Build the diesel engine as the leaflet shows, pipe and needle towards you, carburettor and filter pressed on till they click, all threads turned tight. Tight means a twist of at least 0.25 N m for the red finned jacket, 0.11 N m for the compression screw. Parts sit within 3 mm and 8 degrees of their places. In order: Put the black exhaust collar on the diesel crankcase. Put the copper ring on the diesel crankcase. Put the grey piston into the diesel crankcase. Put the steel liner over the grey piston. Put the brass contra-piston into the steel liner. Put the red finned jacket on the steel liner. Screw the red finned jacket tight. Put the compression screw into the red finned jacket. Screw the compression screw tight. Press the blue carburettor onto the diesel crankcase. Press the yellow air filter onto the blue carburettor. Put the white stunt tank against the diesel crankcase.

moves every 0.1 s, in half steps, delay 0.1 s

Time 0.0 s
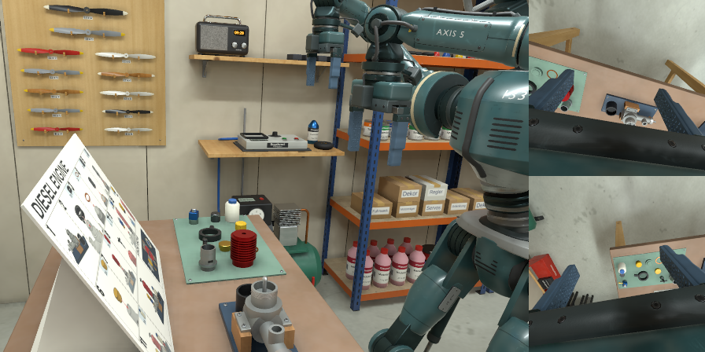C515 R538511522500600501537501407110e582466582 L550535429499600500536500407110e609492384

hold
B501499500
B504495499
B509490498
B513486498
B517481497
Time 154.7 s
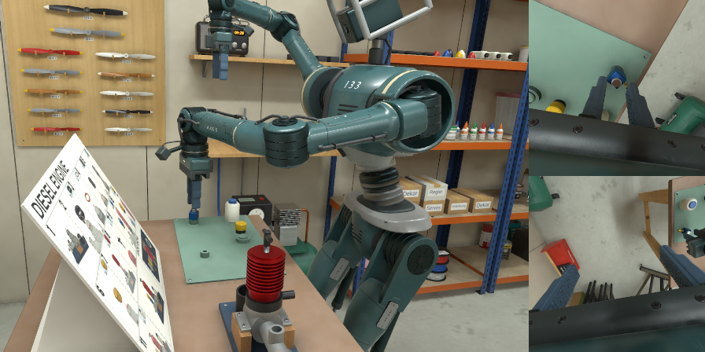C515 R468511571500600501530501405110e516467627 L459588500500600500456500590027e513535447

L500512500
L500506500
hold
hold
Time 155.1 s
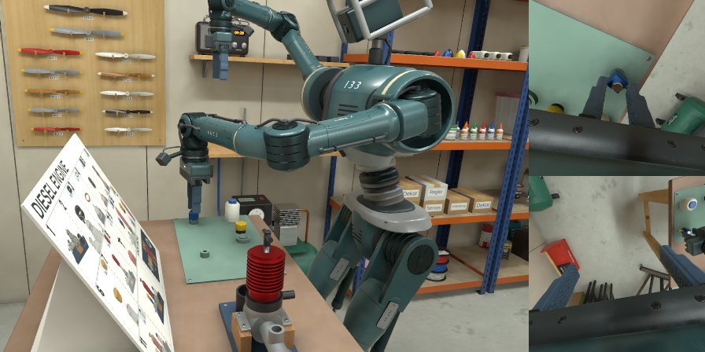C515 R468511571500600501530501405110e516467627 L460591500500600500456500590027e513537447

hold
L500500500500500500473
hold
hold
hold
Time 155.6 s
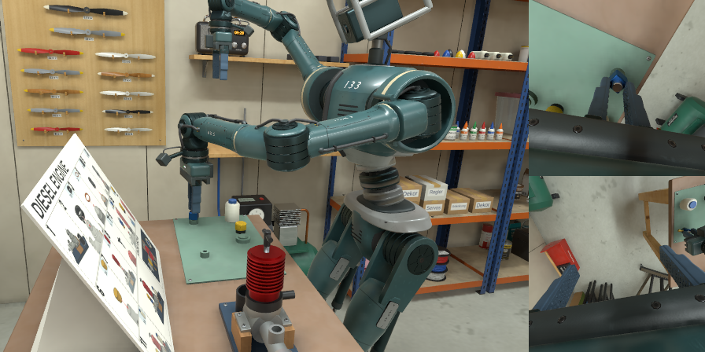C515 R468511571500600501530501405110e516467627 L460591500500600500456500590015e513537447

hold
hold
L500492500
L500478500
L506468491500488500500e502480486
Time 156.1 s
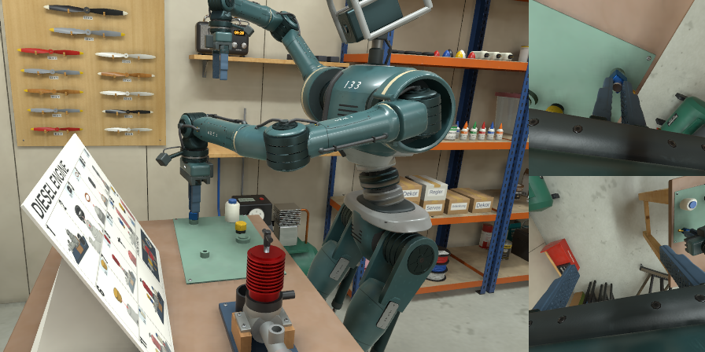C515 R467511571500600501530501405110e516467627 L460590500500600500456500590013e513537447

L519468476500466500500e508482469
L533470459500446500500
L543474445500432498500
L549478436500424498500
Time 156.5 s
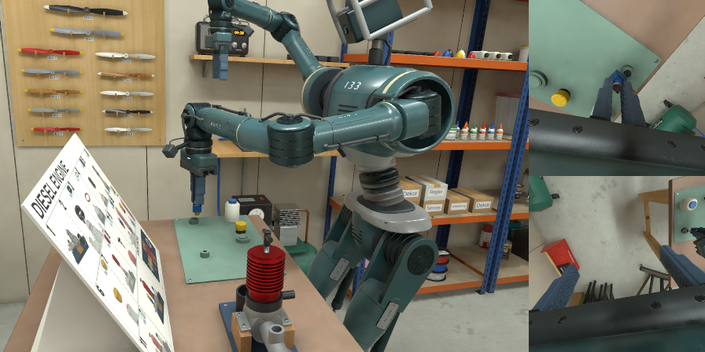C515 R467511572500600501530501405110e516467627 L463583495499600500436500577013e516533441

L552480435500422498500
L552482435500422498500
L550482432500420498500
L551484430498420500500
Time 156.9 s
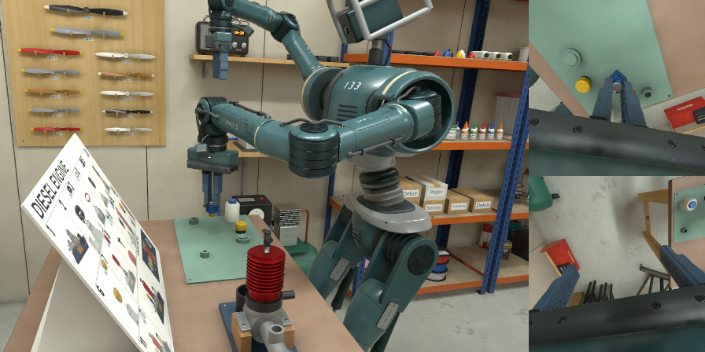C515 R468511571500600501530500405110e516467627 L474579481500600500405500530013e525534426

L550484432498422500500e558492443
L548484432500422498500
L546484431500420498500
L547486429499420498500
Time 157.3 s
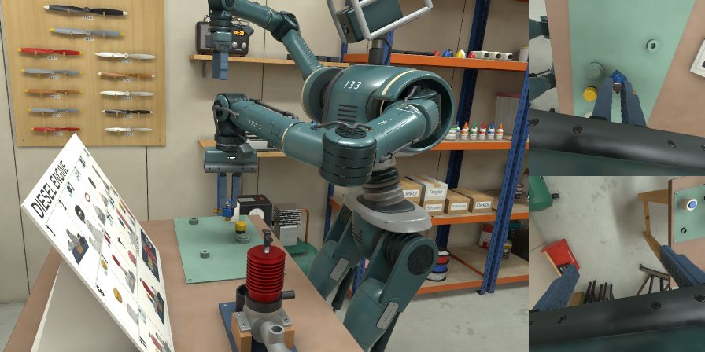C515 R468511571500600500530500405110e516467627 L485575466499600500404500471013e538533414

L549486430499422498500
L547488429500422500500
L545488429500420500500
L545486429500420500500
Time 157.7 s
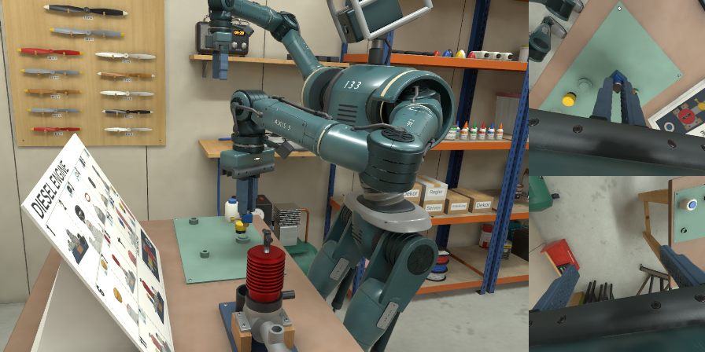C515 R467511571500600501530500405110e516467627 L496572451500600500437500423013e553532404

L543488428499422498500
L543488428499422498500
L542488426500422500500
L540488424500422500500
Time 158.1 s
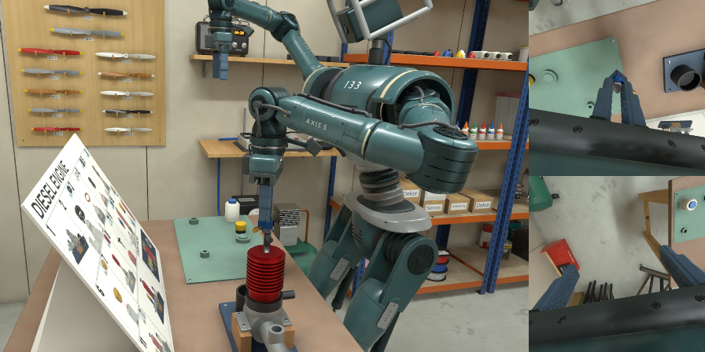C515 R467511571500600501530500405110e516467627 L505570435500600500491500400013e569529399

L540490425498422500500
L538492425498422500500
L536492423500422500500
L533492420500422500500
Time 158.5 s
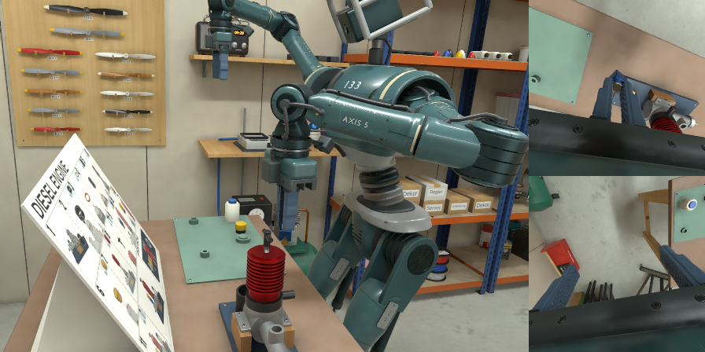C515 R467511571500600501530500405110e516467627 L514567418500600500548500412013e585526397

L529492419498422500500
L525494418498422500500
L521496417498422500500
L515500415500422500500
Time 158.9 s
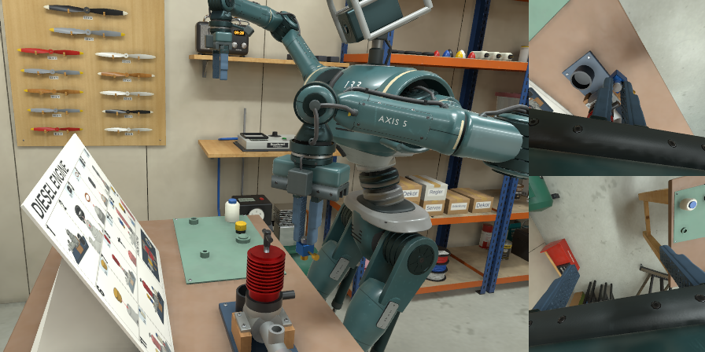C515 R468511571500600501530501405110e516467627 L521566401500600500589500454013e595522397

L507502415500422500500
L493506416498422500500
L477510420498422500500
Re502500500 L466514431498426500500e450510495
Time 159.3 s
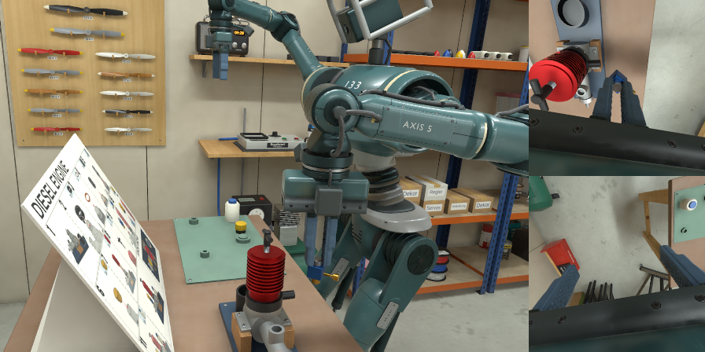C515 R468511571500600501530501405110e516467627 L522566382500600501599500512013e595522397

L456516445498434500500e443510498
L454516463498444500500e444512500
L456516477498454500500e450510502
L465514485498468501500
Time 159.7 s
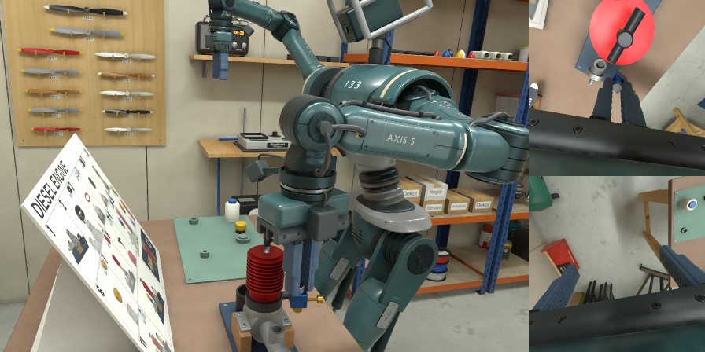C515 R467511571500600501530501405110e516466627 L514570370500600501581499559013e584525397

L479514493498482501500
L490512498498490500500
hold
hold
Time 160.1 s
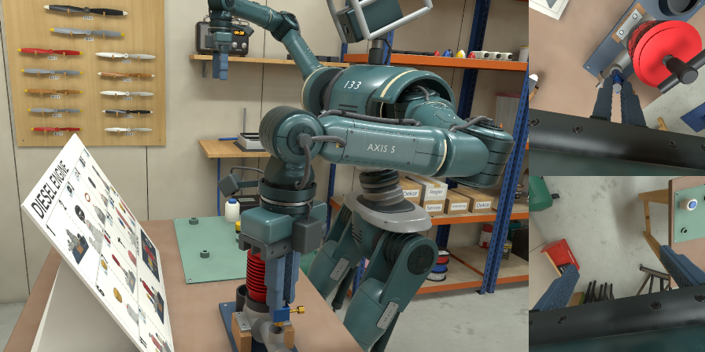C515 R468511571500600501530501405110e516467627 L509573368500600500569500572013e578526397

hold
L500500500
L498504500
L498506500
L498508500
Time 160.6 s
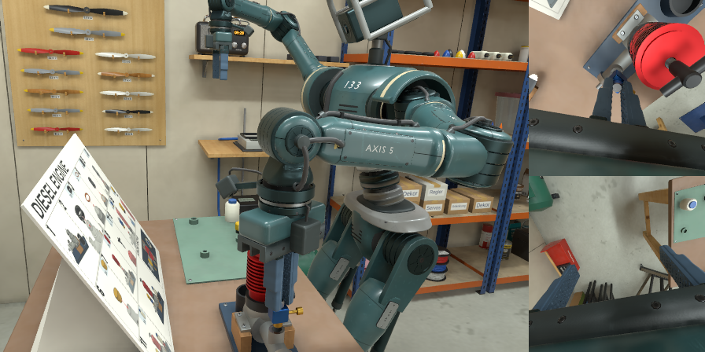C515 R468511571500600501530501405110e516467627 L509573368500600500569500572013e578527397

L500508500
L500510500
L500510500
L500510500
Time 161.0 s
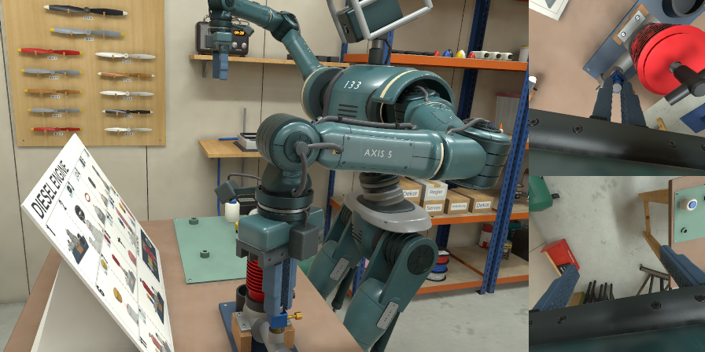C515 R468511571500600501530501405110e516467627 L509575368500600500569500572013e578527397

L500510500
L500510500
L500512500
hold
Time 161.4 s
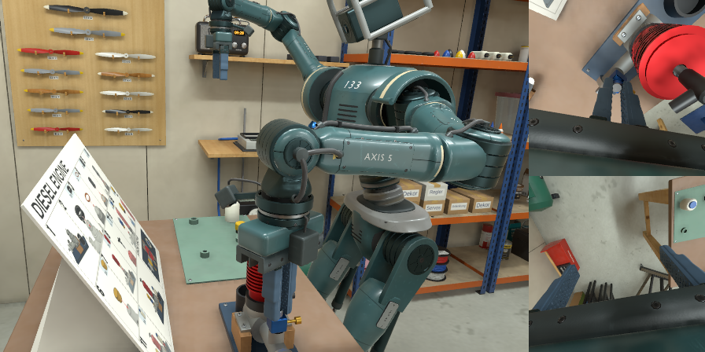C515 R468511572500600500530501405110e516466627 L509576368500600499569500572013e578528397

L499502498500500500500
L500502500
hold
hold
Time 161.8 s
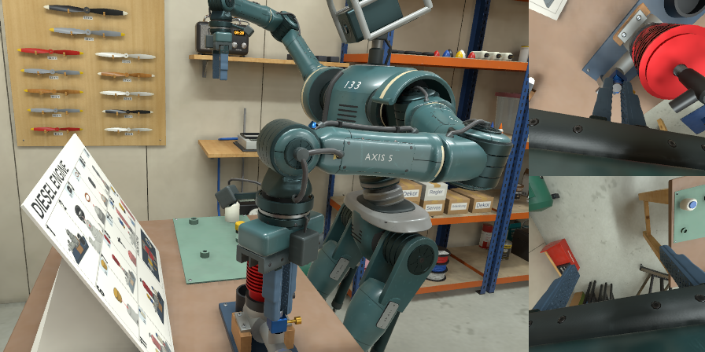C515 R468511571500600501530501405110e516467627 L509576368500600499569501573013e578528397

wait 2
L500506500
L500512500
L500516500502500499500
L500522500
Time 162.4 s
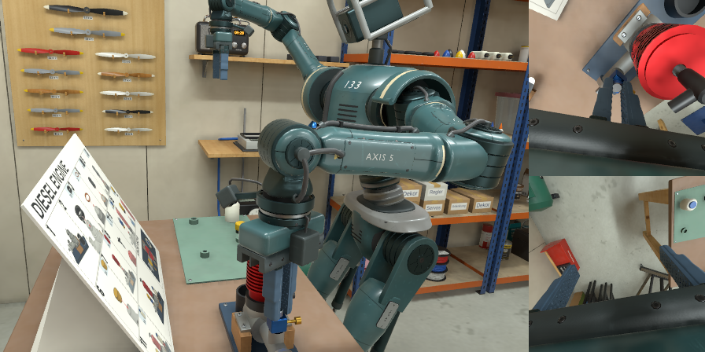C515 R468511572500600500530500405110e516467627 L509576368499600499569501573013e578528397

L500526500
L500530500
L500532500
L500530500
